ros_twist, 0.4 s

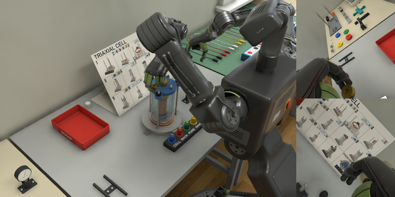R 408 -193 201, -2 0 -100, 95 30 -2, 38, tips 15 20 125, 23 73 125, 6 74 125, -10 40 66, -22 39 60. L 358 158 252, 0 2 -100, 6 -100 -2, 21, tips 15 -28 124, 24 -65 125, 6 -64 125, -10 -42 56, -22 -42 51. Base. Camera -288 909 965, 53 -59 -62, -74 -67 1

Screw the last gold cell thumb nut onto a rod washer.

right_twist: {linear: {x: 0.001, y: 0.001, z: 0.000}, angular: {x: 0.00, y: 0.00, z: 0.00}}
right_gripper: {position: 0.038}
right_thumb: {thumb_x: 0.000, thumb_y: 0.000, thumb_z: 0.000}
right_index: {index_x: 0.000, index_y: 0.000, index_z: 0.000}
right_middle: {middle_x: 0.000, middle_y: 0.000, middle_z: 0.000}
right_ring: {ring_x: 0.000, ring_y: 0.000, ring_z: 0.000}
right_little: {little_x: 0.000, little_y: 0.000, little_z: 0.000}
left_twist: {linear: {x: -0.018, y: -0.031, z: -0.011}, angular: {x: 0.01, y: 0.00, z: 0.20}}
left_gripper: {position: 0.006}
left_thumb: {thumb_x: 0.000, thumb_y: 0.000, thumb_z: 0.000}
left_index: {index_x: 0.000, index_y: 0.000, index_z: 0.000}
left_middle: {middle_x: 0.000, middle_y: 0.000, middle_z: 0.000}
left_ring: {ring_x: 0.000, ring_y: 0.000, ring_z: 0.000}
left_little: {little_x: 0.000, little_y: 0.000, little_z: 0.000}
cmd_vel: {linear: {x: 0.000, y: 0.000}, angular: {z: 0.000}}
